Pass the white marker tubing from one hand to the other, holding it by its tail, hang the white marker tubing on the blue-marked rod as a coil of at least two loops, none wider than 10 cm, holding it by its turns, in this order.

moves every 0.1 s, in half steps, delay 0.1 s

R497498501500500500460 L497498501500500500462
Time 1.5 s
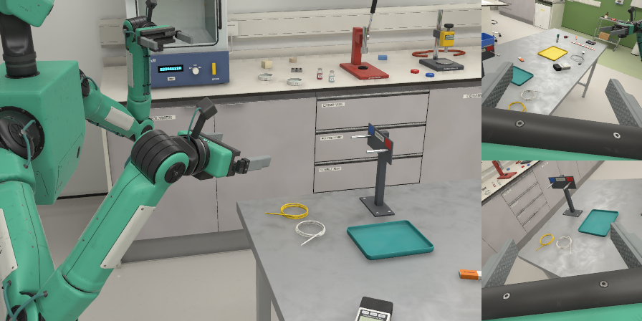C522 R503600503561524576575515435110e413660454 L452579666561507421421501438110e406665730

R504510511496500503460 L511510496501504503500
R513530528490502507460 L533526491504508506500
R525548547486502511460 L557542487507512512500
R530562558482502514462 L571552485508516515500
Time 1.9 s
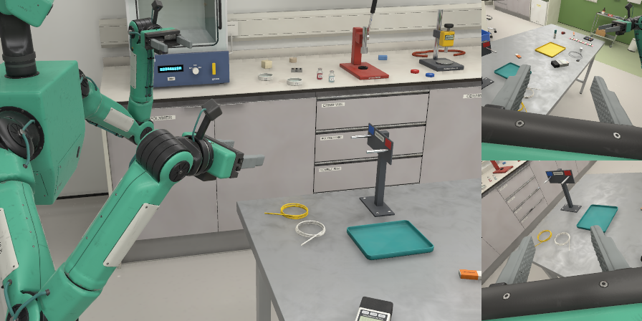C522 R505604507560529574574515434056e414660454 L457583664558510419419499441072e406666730

R533570566480502515500 L578560484510520516500
R534574569479504517500e534498518 L582562481510520516500
R533576571479504517500e546500530 L584564480511520518500
R534574569479504517500 L584564480511520518500e547492480
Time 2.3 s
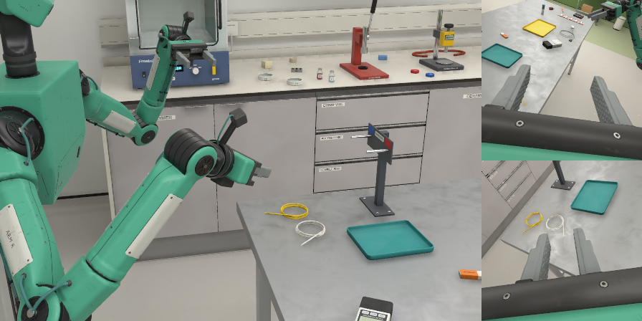C522 R513619521557546568571514431028e419658456 L474595661545522413412493453072e410666728

R536574570477502516500 L584564482511520518500e553490476
R534574569477502516500 L584564482512520517500e557488473
R534574569479504517500 L584562482512520517500e558484470
R535574567479504517500 L582562481512520517500e563480463
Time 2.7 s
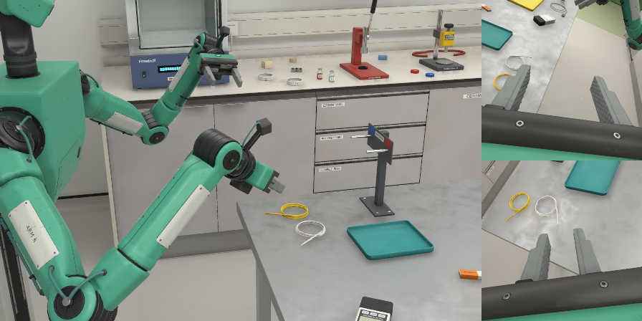C522 R521635535552563558568511428028e429659464 L492609657527534410407484466072e420663724

R535574567477504516500 L584562482512520517500
R535574567476504518500 L584562482511520518500
R534572569479504517500 L584560482511518518500
R534572569479502517500 L585560482512518517500
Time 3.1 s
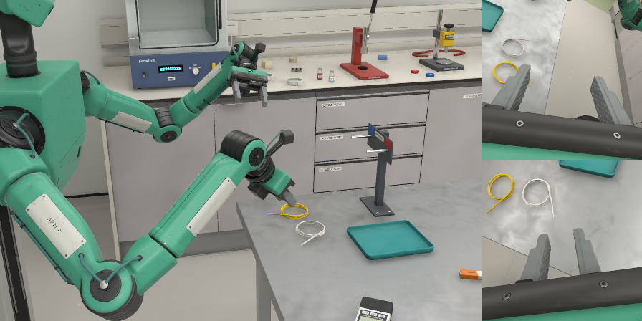C522 R529651550544577546565507424028e440658475 L510622654509543410406474479072e433659716

R533572566479502517500 L585560482512520517500
R533570566477504516500 L584560482512520517500e577440443
R531566561480504515500 L578556484512518517500e572430445
R526558554482502514500 L569548488511514514500
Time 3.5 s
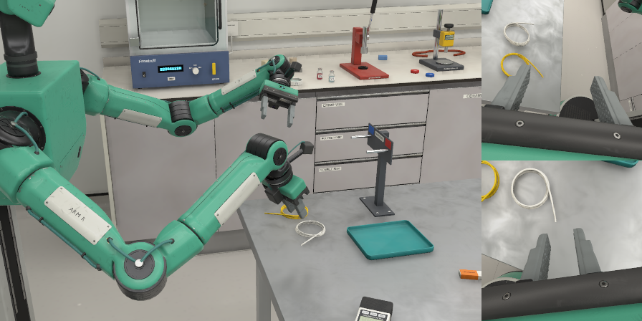C522 R536667564535588532563503422028e451657489 L528636650490549414408463490072e448650705

R520544542486502511500 L553536490508512511500
R515532534489502506500 L540526490507510508500
R509520519492502503500 L525516494505506504500
R501508507 L509504495
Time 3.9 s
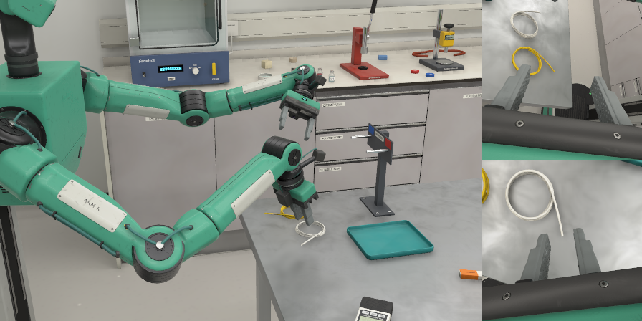C522 R541676573529593522562500421028e458655503 L540644648478552418410456496072e461635692

hold
hold
hold
R498498499
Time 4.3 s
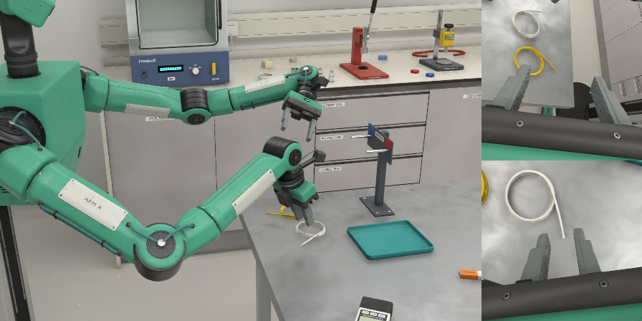C522 R541677573529593522562499421028e458655503 L540644648478553418410456496072e461635692

hold
R496496498 L495496497
hold
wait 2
R503520504500498500496 L496498498
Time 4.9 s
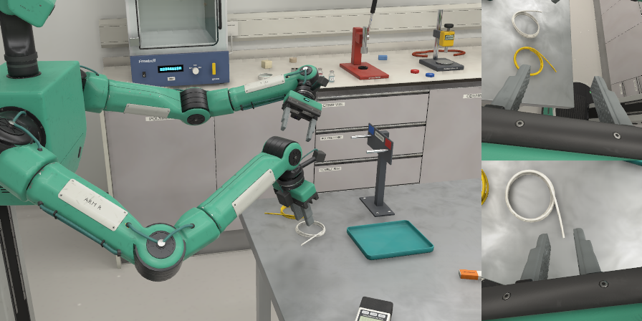C522 R541676573529593522562499421028e458655503 L540644648478553418410456496072e461635692

R508540511502496501500
R509554513502494501500
R509552513500494500500
R507546512500496500500e497516525
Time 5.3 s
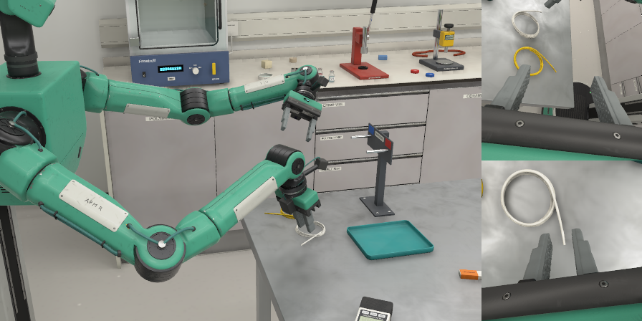C522 R542683575527593523564500423024e457657505 L540644648478553418410456496072e461635692

R507534510500496500500
R503518504
R500504500
hold
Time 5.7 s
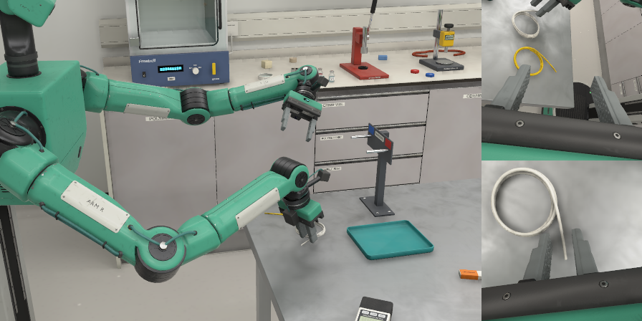C522 R544691577526594524566500425024e457659508 L540644648478553418410456496072e461635692

hold
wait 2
R496500498
R496504498501500498500
R498506499
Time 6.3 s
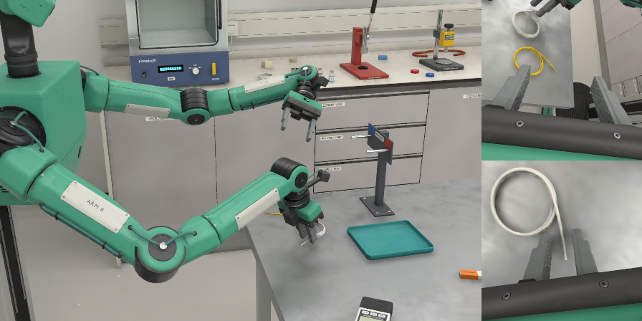C522 R544691577527593524566500425024e456659508 L540644648478553418410456496072e461635692

R498506499
R498508499
R496508498
R498498499
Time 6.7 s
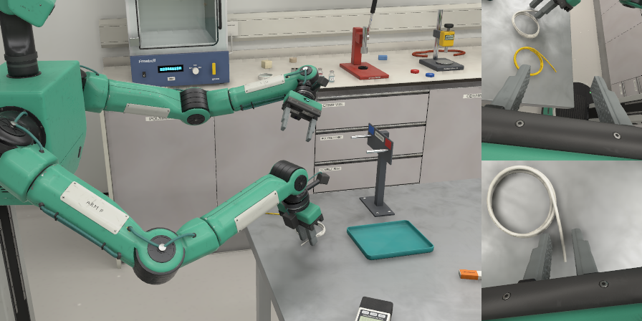C522 R544693577527593524566500425025e456660507 L540644648478553418410456496072e461635692

hold
hold
R496498498
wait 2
R498498499500500500476
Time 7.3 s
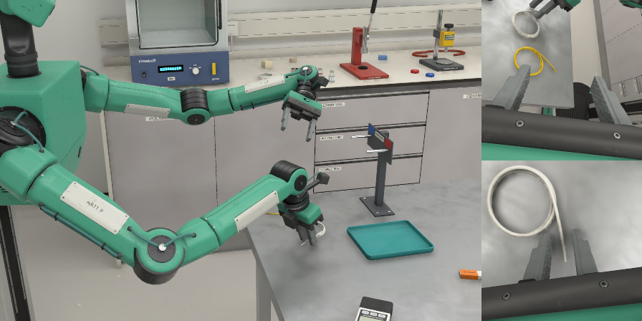C522 R544693577527593524566500425024e456660507 L540644648478553418410456496072e461635692

hold
hold
hold
hold
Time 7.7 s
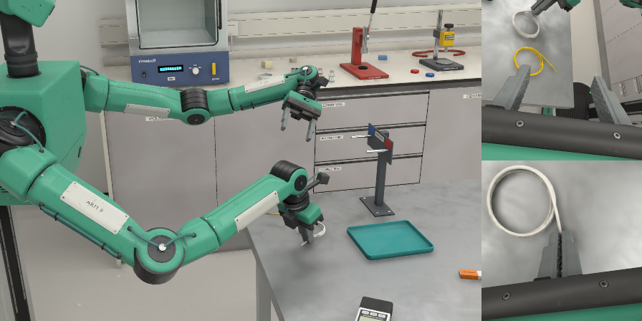C522 R544693577527593524566500425003e456660507 L540644648478553418410456496072e461635692

hold
R496478498499494497500 L494498493
R496456498499488497500 L493500488
R498434499497482496500 L492502483
R496424503498476495500 L493502481
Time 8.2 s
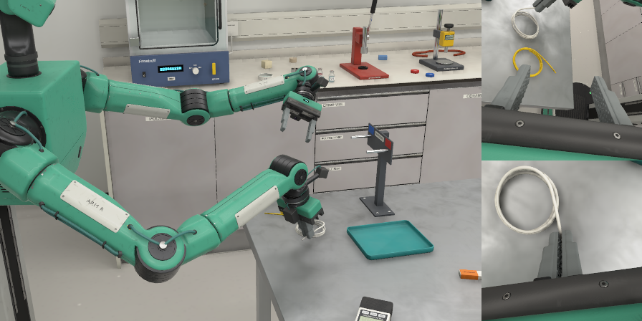C522 R544686577527593525571498430003e458656506 L540644646478553418410456496072e461636692

R494416508498472495500 L491502481
R492412516497468492500 L491502481
R488418530497464492500 L491502481
R483430541497464492500 L491502481
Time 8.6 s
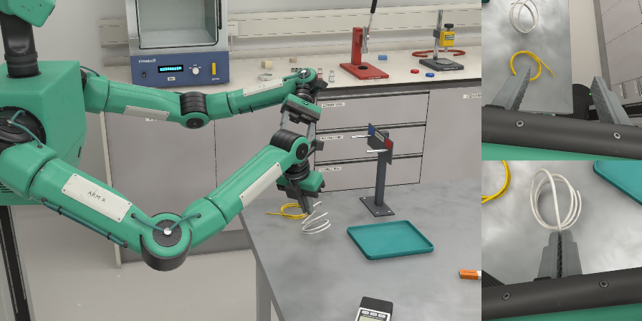C522 R543669580526592529585493448003e462648506 L539645642478553418410456496072e460638691

R482438549496464494500e520472533 L491502481
R480442552497464492500 L492502479
R480446552497464492500 L493502481
R480446552497464492500 L492502483
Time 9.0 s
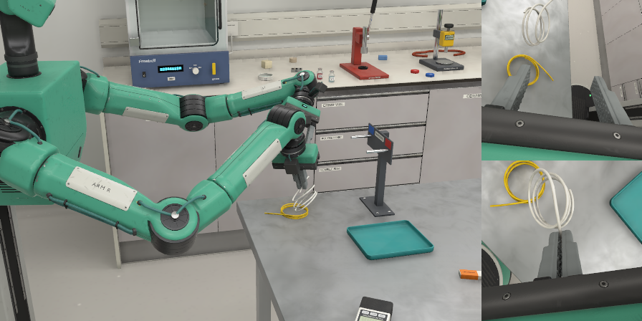C522 R539657591522592533595487472003e466642512 L538646639478553418410456496072e460641691

R480448548497466492500 L492500485
R481454546497468492500 L493500486
R484458539496472494500 L493500486
R487464532498478495500 L495500487
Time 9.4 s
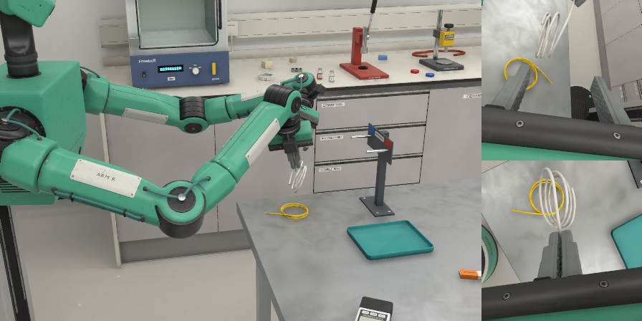C522 R536648600520591535598482492003e468637516 L537647636478553418410456496072e459642690

R489472524500484496500 L494502489
R491480515499488497500 L495500491
R492488507
hold
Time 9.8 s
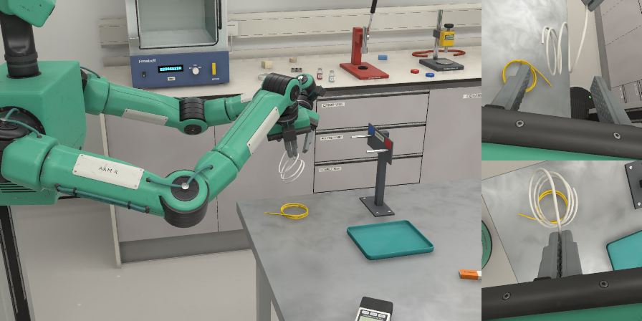C522 R534643605518592536598480504003e470633520 L537647634478553418410456496072e459643690

R498498499 L496498498
hold
hold
hold
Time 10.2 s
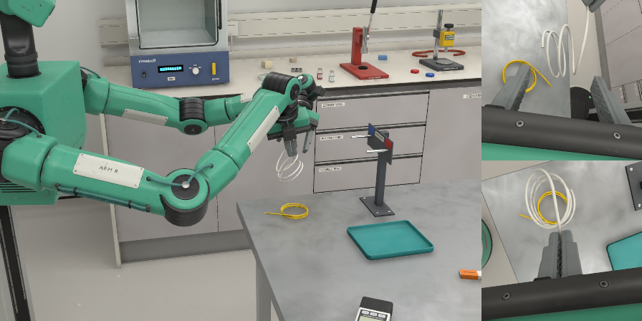C522 R534643605518592536598480504003e470632521 L537647634478553418410456496072e459643690

L495498496
L487506481501500498500
L479518464
L477526454
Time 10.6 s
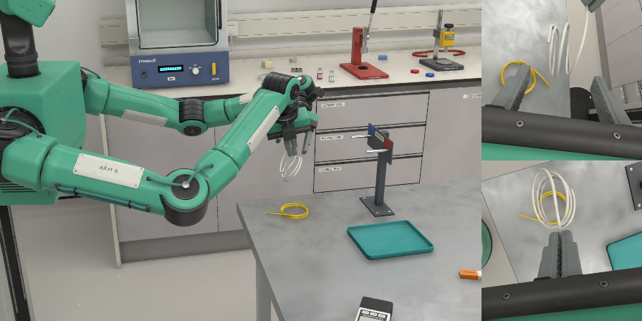C522 R534643605518592536598480504003e470632521 L535649631478553418410457496072e458645690

L482526454
L486522458
L488516468
L491510481
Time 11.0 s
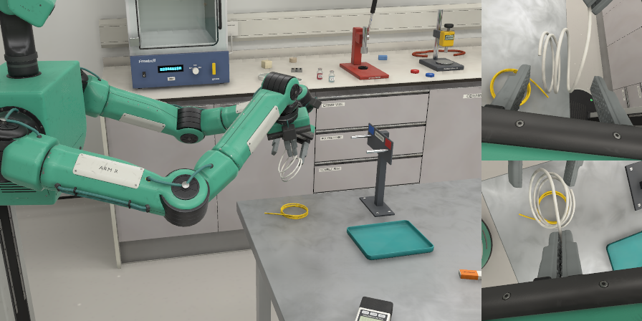C522 R534643605518592536598480504003e470632521 L532654623478553418410456496072e457650688

hold
hold
L498496499500500500460
L498496499500500500460
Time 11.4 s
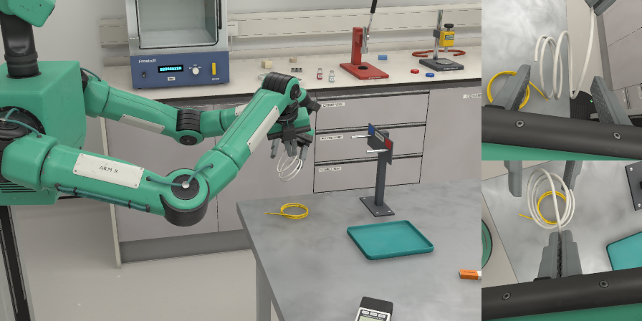C522 R534643605518592536598480504003e470632521 L532655622478553418410456496072e457651688

L496496498500500500460
L496498498500500500460
L498498499500500500468
L498498499
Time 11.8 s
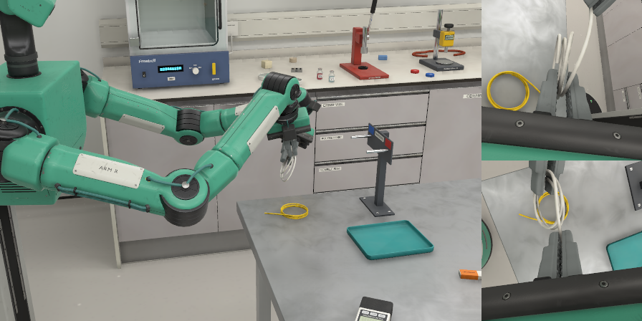C522 R534643605518592536598480504003e470632521 L532655622478553418410456496004e457651688

hold
hold
R496498498501498498523
hold
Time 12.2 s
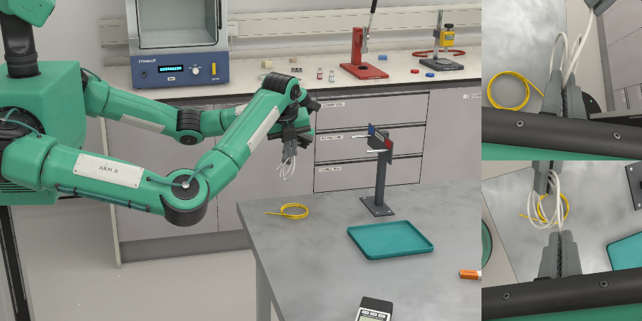C522 R534643605518592536598480504003e470632521 L532655622478553418410456496004e457651688

R496498498500500500500
hold
R496496498
R493486490 L505496503500496496500
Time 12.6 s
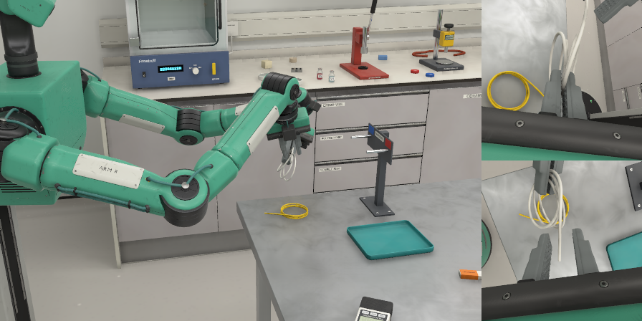C522 R534643605518591536598480504026e470633520 L532655622478553418410456496004e457651688

R489470482500500500524 L515492507502490492500
R482460472498500499500 L525486512501484487500
R478458466496502498500 L530484516500480485500
R473464454492504494500e497494472 L539482520500476482500
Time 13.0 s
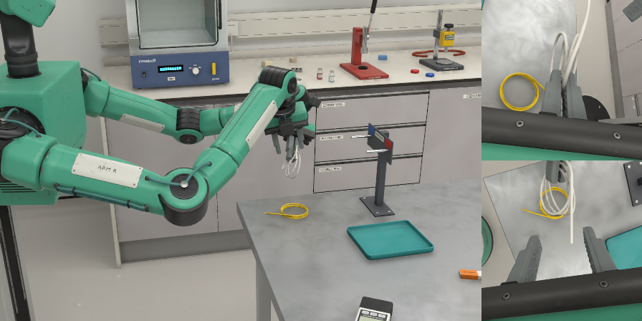C522 R532636600519592535598479504050e470630516 L537653625490555417408463486004e456650690

R468474445486506491500e495492463 L544480523500472480500
R465484442483506490500e494482451 L548478525501470478500
R466486445482506492500e494468446 L550478525501468478500
R469490453484506492500e493464448 L550478525501470478500
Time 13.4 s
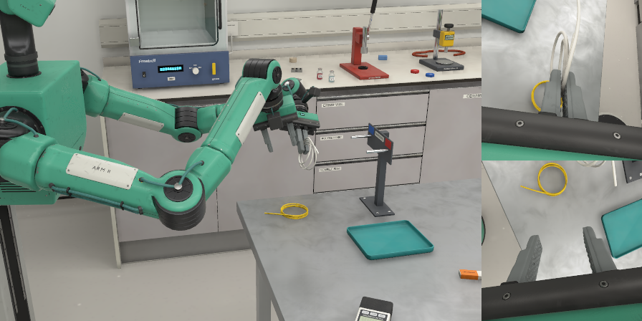C522 R525632589526593524596473502050e469627506 L547649630515555418408477467004e454651695

R475492460485506493500e494460455 L551478528499470478500
R480494467489504495500e494472466 L548478529499470478500
R483494475493504497500 L545478527501470478500e495508502
R490494484495502497500 L540478523502474481500
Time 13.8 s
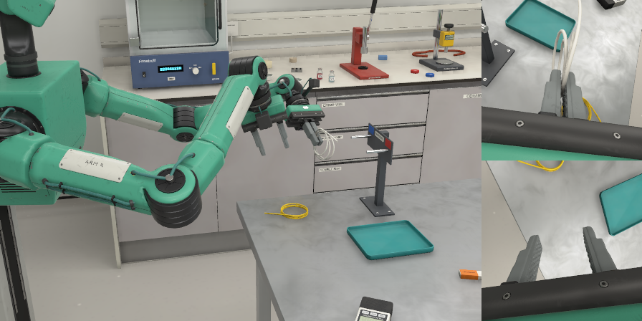C522 R522631582531594516595469501050e467621499 L557645635537552423414489451004e452651697

L535482519501478483500
R498498499500500500500 L529486518500482487500
L520488514501486489500
L510490507501492494500
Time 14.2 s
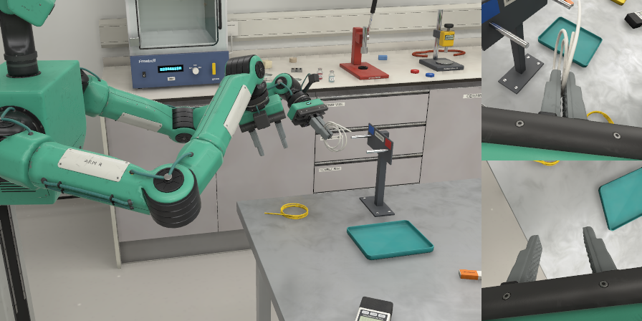C522 R521631581532594514595468501050e467620498 L564642640553547430421498438004e451652697

R496498498
hold
hold
L517500510500498500500
L541500521499498502500
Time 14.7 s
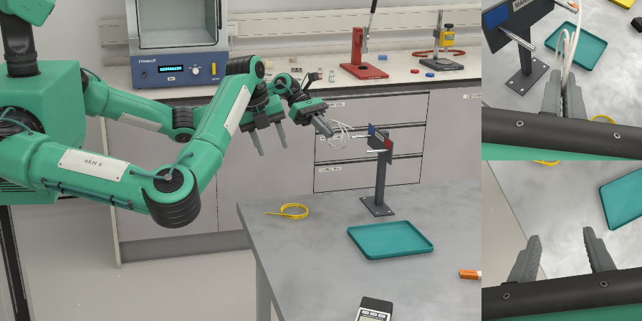C522 R521631581532594514595468501050e467620498 L565642640556547431423500437004e451653698

L554500521
L558500514
L559502510
L556502508
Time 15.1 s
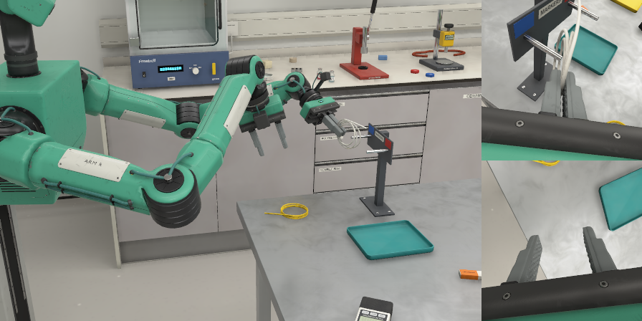C522 R521631581532594514595468501050e467620498 L575643645556547431423498436004e457646692

L542506504
L526512501
L511518496
L502524492
